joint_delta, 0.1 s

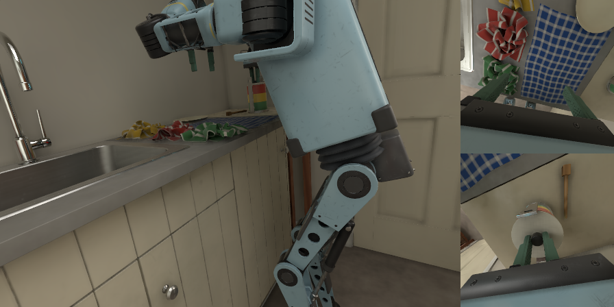R joints -39 99 70 101 98 -100 -58, 409 -501 1082, -1 1 -100, 98 -20 -2, 23. L joints 111 -1 -65 83 89 -116 85, 429 -56 1149, 0 0 -100, 0 -100 0, 110. Torso joints 463. Base. Camera -163 771 1064, 51 -82 -26, -86 -50 -12

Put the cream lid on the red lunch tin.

R498499497501499504500490 B500500500
